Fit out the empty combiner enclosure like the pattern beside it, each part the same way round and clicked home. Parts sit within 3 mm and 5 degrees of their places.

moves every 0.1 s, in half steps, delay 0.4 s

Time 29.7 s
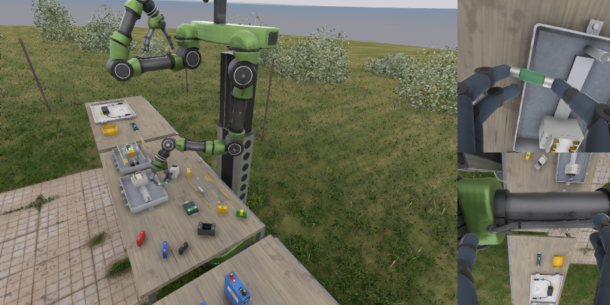C533 R410542565500600500425500434126t500425646i512574647m488574647e368564531 L410705489500600499422499437039t500528644i512466647m488477645e513650505

L382492567502490501500
L403498555500492500500
L431506541499494502500
L460508525
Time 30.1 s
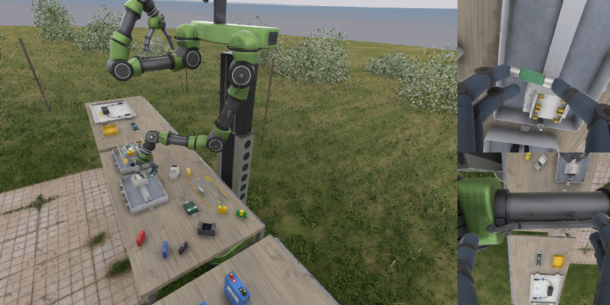C533 R410542565500600500425500434126t500425646i512574647m488574647e368564531 L387703502500600500424500435039t500528644i512466647m488477645e490646507

L482506511500498503500
L495502504502498501500
hold
L503498500
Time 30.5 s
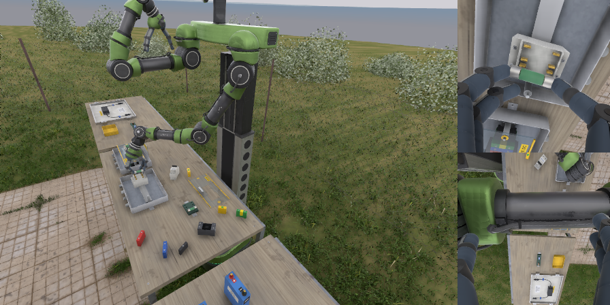C533 R409542565500600500425500434126t500425646i512574647m488574647e368564531 L370704511500600500427500431039t500528644i512466647m488477645e470638511

hold
hold
hold
hold
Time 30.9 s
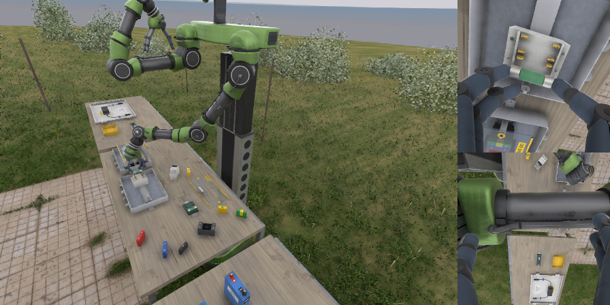C533 R410542565500600500425500434126t500425646i512574647m488574647e368564531 L369704512500600500428500430039t500528644i512466647m488477645e467636512

L504496498
hold
hold
hold
L503500500
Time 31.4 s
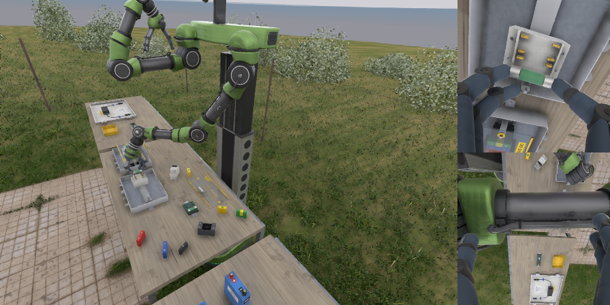C533 R410542565500600500425500434126t500425646i512574647m488574647e368564531 L369704512500600500428500430039t500528644i512466647m488477645e467636512

L503504500502500497500
L503508500503498492500t500493499i500515497
L501510498505496489500
L502512497507496488500
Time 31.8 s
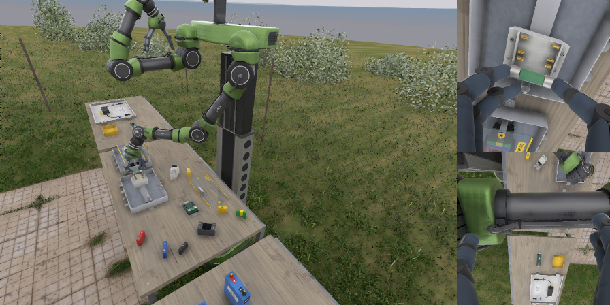C533 R410542565500600500425500434126t500425646i512574647m488574647e368564531 L369704511500600500428500430039t500528644i512466647m488477645e467636512

L502512497
L504514498
L504512501
L504508501
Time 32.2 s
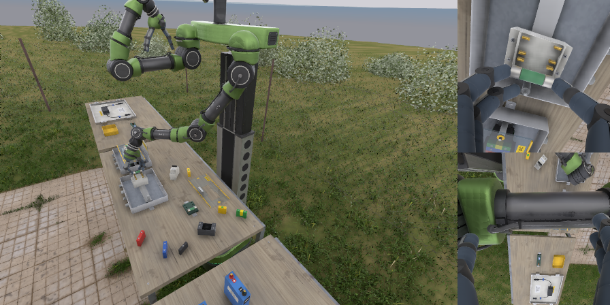C533 R410542565500600500425500434126t500425646i512574647m488574647e368564531 L369706512504600502429504430040t500529645i512467647m488477645e464634512

L503504500
L500502497
L498502496499500502500
L501502498495500506500
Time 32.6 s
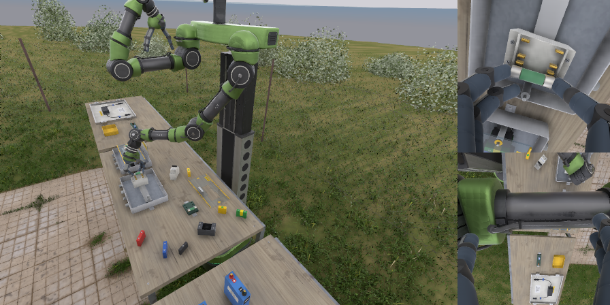C533 R410542565500600500425500434126t500425646i512574647m488574647e368564531 L369708511507600504430508429040t500529645i512467647m488477645e462633512

L504504501494500508500
L506504502496500509500t500493499i500513497
hold
Lt500494499m500499500
